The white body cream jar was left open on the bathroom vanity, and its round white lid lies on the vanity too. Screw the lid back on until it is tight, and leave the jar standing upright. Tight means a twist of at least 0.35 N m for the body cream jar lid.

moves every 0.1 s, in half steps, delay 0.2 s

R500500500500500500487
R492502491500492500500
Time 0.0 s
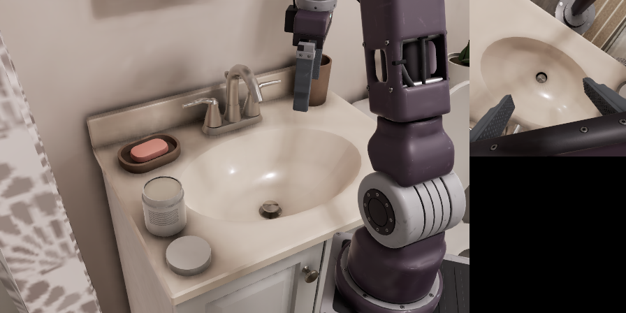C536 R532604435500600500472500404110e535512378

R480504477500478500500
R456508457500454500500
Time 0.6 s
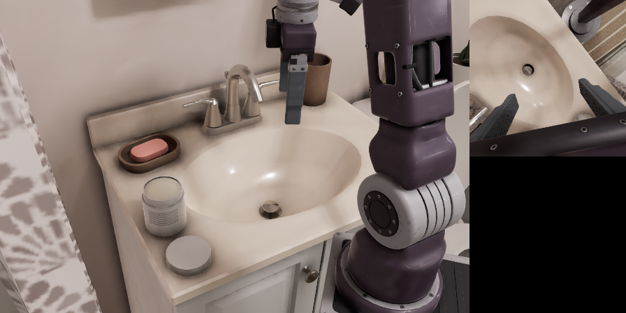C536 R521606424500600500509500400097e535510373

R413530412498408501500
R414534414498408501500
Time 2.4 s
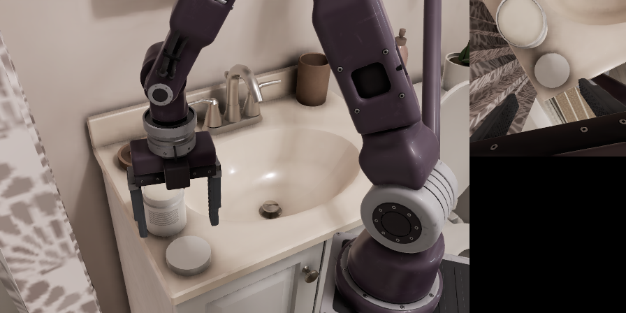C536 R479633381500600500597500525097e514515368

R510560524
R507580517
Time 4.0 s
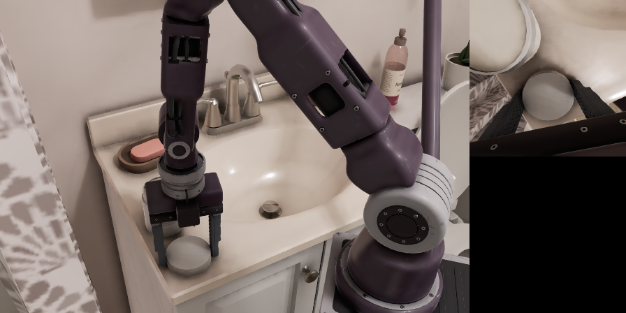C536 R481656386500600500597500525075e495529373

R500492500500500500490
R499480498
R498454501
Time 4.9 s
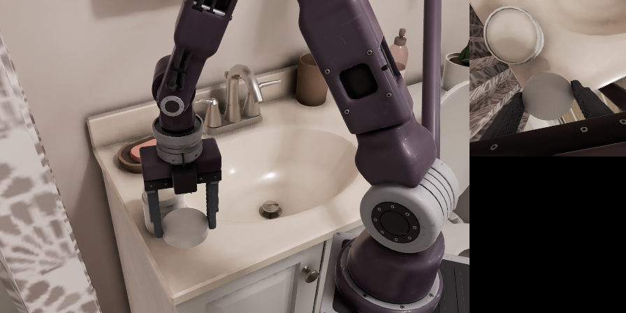C536 R480637387499600500597501524074e512518373

R465486563
R467516562
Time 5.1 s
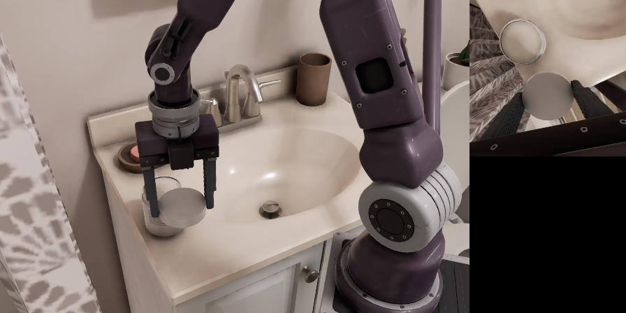C536 R479628389499600500597500525074e518515373

R475524548
R486518527
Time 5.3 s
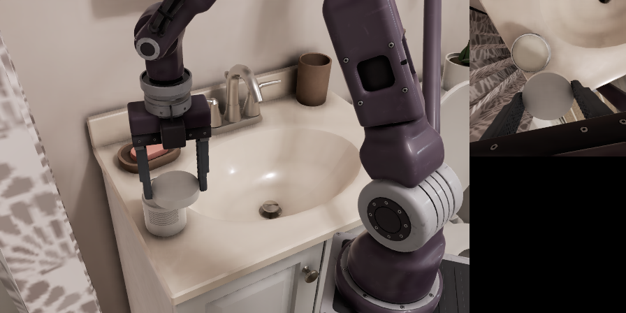C536 R476625395500600499597500525074e518516376

hold
hold
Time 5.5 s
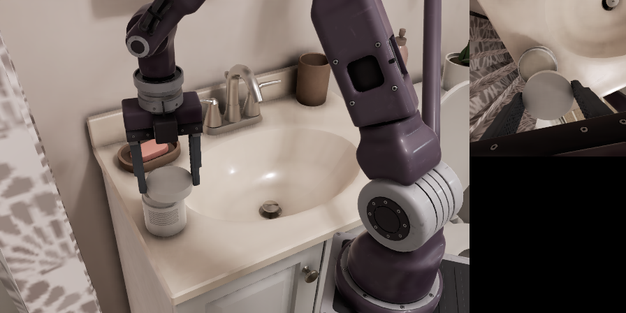C536 R473628400500600499597500525074e515519380

R500500500
hold
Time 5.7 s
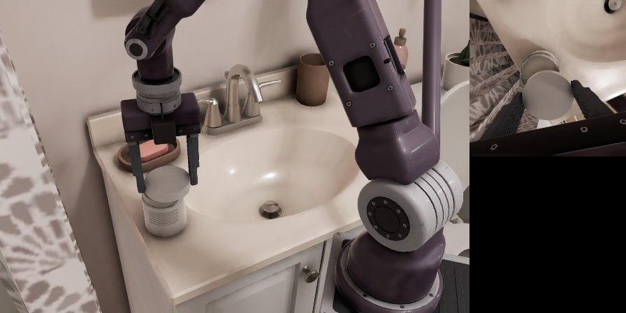C536 R473629401500600500597500525074e514520381

R497502506
R485512525
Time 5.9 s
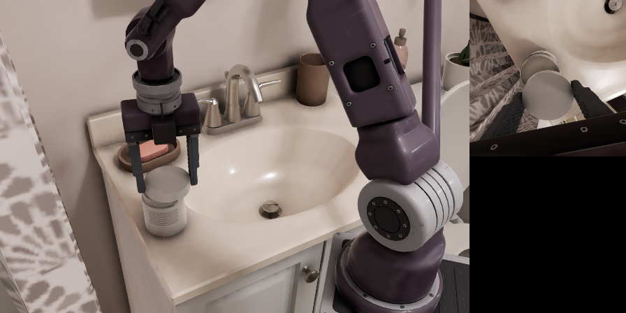C536 R473629401500600500597500525074e514520381

R476520542
R482524532
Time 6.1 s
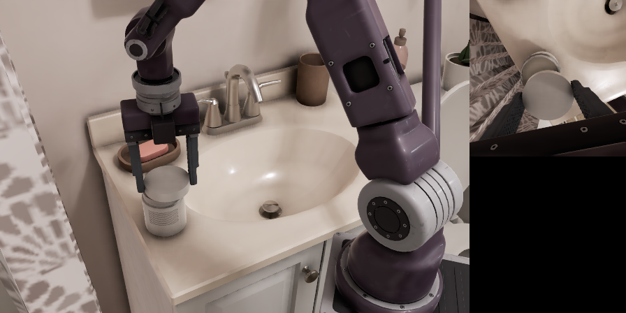C536 R472629402500600500597500525074e514520381

R492524514
R498522501
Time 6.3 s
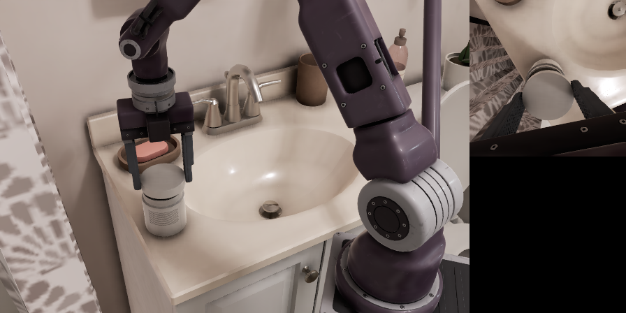C536 R470632406500600499597500525074e512523385

R500518500
R500516500
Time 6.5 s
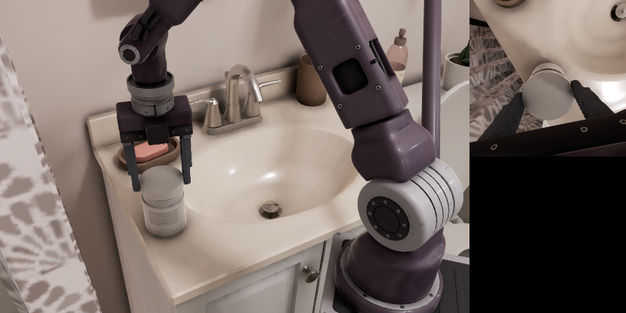C536 R469634407500600500597500525074e510525386

R500514500
R500510500
